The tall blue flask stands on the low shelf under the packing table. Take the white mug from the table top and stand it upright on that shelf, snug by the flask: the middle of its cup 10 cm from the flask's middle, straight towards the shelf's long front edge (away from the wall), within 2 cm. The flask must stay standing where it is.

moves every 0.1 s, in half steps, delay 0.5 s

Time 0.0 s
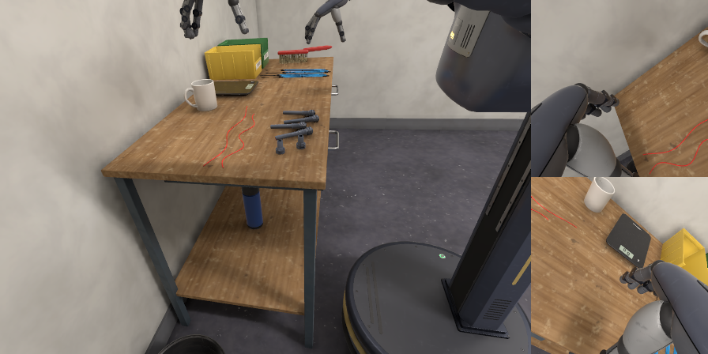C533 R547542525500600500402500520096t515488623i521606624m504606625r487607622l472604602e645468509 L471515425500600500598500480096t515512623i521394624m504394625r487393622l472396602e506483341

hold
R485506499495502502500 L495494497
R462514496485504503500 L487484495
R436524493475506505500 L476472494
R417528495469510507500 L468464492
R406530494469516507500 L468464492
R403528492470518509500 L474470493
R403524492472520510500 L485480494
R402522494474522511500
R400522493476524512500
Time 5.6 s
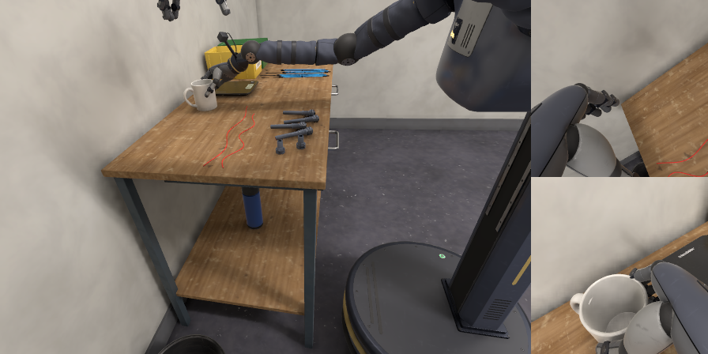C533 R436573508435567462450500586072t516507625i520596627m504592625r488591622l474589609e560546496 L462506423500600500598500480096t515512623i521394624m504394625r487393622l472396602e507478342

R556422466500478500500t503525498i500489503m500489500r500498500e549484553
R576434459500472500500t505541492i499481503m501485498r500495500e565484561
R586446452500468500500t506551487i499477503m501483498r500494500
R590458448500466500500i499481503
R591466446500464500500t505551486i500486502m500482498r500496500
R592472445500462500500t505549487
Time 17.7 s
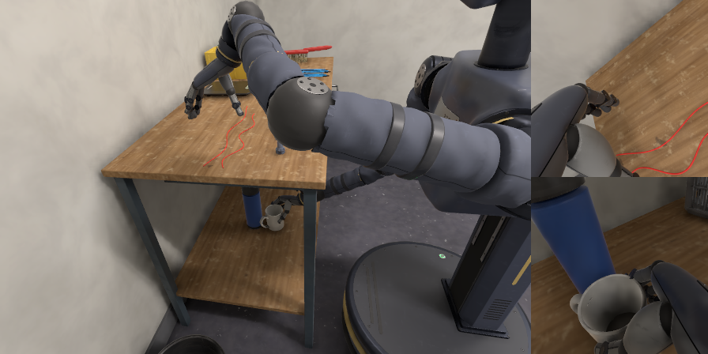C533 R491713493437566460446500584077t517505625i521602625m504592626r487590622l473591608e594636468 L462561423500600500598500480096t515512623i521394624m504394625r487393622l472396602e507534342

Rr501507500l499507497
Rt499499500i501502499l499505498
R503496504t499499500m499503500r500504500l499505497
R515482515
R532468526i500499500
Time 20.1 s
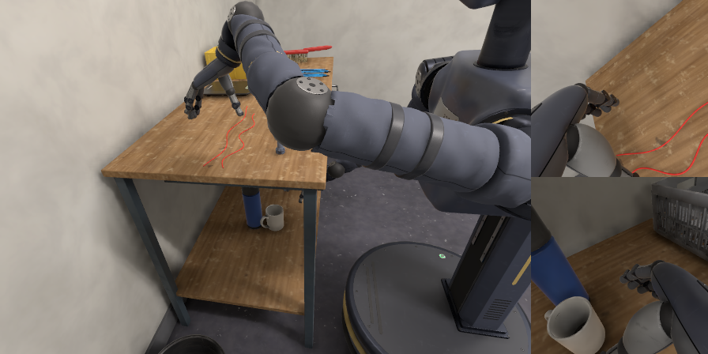C533 R512695506437567459446500584096t515488623i521605624m504606626r487607622l472602604e622621497 L462561423500600500598500480096t515512623i521394624m504394625r487393622l472396602e507534342

hold
hold
hold
hold
hold
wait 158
done
